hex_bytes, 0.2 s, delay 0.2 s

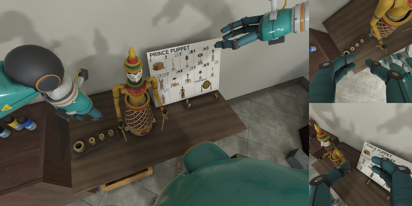R 210 244 400, -68 59 43, 53 -1 85, 48, tips 0 -33 146, 12 32 147, -12 32 146. L -190 392 221, -6 98 21, 96 11 -25, 21, tips 0 20 146, 12 -19 147, -12 -19 146. Base. Camera 709, 2 82 57, 100 -3 0

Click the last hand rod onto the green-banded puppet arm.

8008008008008008009DD8008008008008008008008008007D562A94C8448E2701D46800800800800800800800800800800800800
